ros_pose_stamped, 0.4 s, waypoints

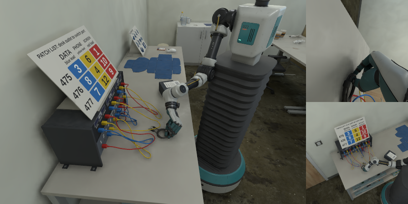R 605 -87 13, 71 -2 -70, 2 100 0, 0, tips 15 35 124, 16 55 125, 6 44 68, -10 40 60, -21 40 54. Base. Camera 1116 294 683, -59 -56 -58, -69 72 0
pose: {position: {x: 0.6049, y: -0.0867, z: 0.0130}, orientation: {x: 0.011, y: 0.922, z: -0.004, w: 0.387}}
gripper: {position: 0.0000}
thumb: {thumb_x: 0.0152, thumb_y: 0.0349, thumb_z: 0.1238}
index: {index_x: 0.0161, index_y: 0.0552, index_z: 0.1251}
middle: {middle_x: 0.0063, middle_y: 0.0437, middle_z: 0.0682}
ring: {ring_x: -0.0096, ring_y: 0.0398, ring_z: 0.0597}
little: {little_x: -0.0210, little_y: 0.0398, little_z: 0.0540}
base: {forward: 0.0000, left: 0.0000, turn_left: 0.000}

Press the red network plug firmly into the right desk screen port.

pose: {position: {x: 0.5983, y: -0.0834, z: 0.0133}, orientation: {x: -0.010, y: 0.921, z: 0.002, w: 0.389}}
thumb: {thumb_x: 0.0160, thumb_y: 0.0475, thumb_z: 0.1194}
index: {index_x: 0.0179, index_y: 0.0422, index_z: 0.1199}
middle: {middle_x: 0.0064, middle_y: 0.0437, middle_z: 0.0638}
ring: {ring_x: -0.0101, ring_y: 0.0412, ring_z: 0.0570}
little: {little_x: -0.0210, little_y: 0.0403, little_z: 0.0518}
base: {forward: 0.0001, left: 0.0001, turn_left: 0.000}
